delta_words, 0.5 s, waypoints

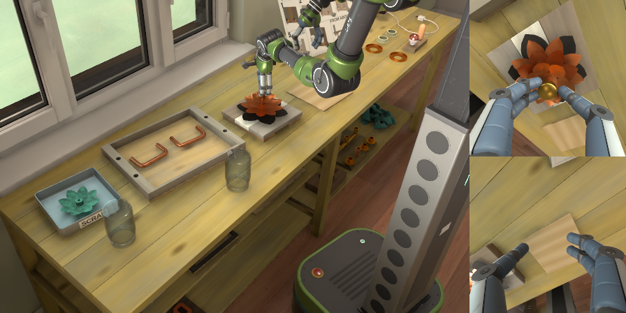R 302 890 1761, 0 100 0, 94 0 33, 59, tips 0 -39 145, 12 38 147, -12 37 147. L 112 928 1482, 1 100 0, -19 0 98, 26, tips 0 25 145, 12 -17 147, -12 -19 147. Base. Camera 1059, 1 64 76, 100 -1 0

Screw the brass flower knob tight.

R right 0 open 1t500500500i500501500m500500500 L right 1 away 1 cw 2 close 18t500495499i500504499m500506498 B500500500
